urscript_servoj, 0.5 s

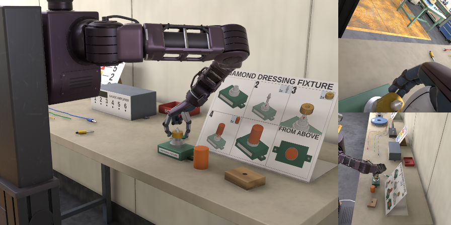R joints 91 35 -121 94 -47 50 91, 416 -69 923, 0 0 -100, -52 85 0, 44, tips 12 11 104, 20 67 105, 6 68 105, -9 34 54, -18 33 48. Torso joints 733. Base. Camera -503 -943 1322, 69 68 -25, 71 -71 0
servoj([1.5920, 0.6170, -2.1171, 1.6458, -0.8243, 0.8668, 1.5906])
rq_move(117)
set_thumb([0.012, 0.011, 0.104])
set_index([0.020, 0.067, 0.105])
set_middle([0.006, 0.068, 0.105])
set_ring([-0.009, 0.034, 0.054])
set_little([-0.018, 0.033, 0.048])
set_torso([0.733])
set_base([0.000, 0.000, 0.0000])

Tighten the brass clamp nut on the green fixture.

servoj([1.6302, 0.2566, -2.2125, 1.3866, -0.8605, 1.4131, 0.7426])
rq_move(116)
set_index([0.020, 0.068, 0.105])
set_middle([0.005, 0.068, 0.105])
set_ring([-0.009, 0.034, 0.055])
set_little([-0.018, 0.033, 0.049])
set_base([0.000, 0.000, -0.0001])
